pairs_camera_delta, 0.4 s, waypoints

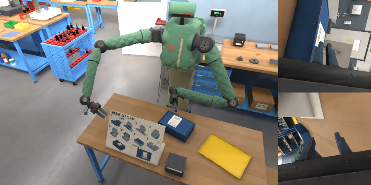R -289 194 1514, 77 63 11, -49 49 72, 51. L 306 147 1501, -3 80 -60, -20 -59 -78, 9. Base. Camera 1212, -4 -76 -65

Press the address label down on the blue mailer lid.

R: position x=+15 y=-2 z=-4 rotation rx=-0.8 ry=-1.8 rz=-0.1 grip=-4 | L: position x=+0 y=-13 z=-3 grip=+1 | base forward=+0 left=+0 turn_left=+0.0
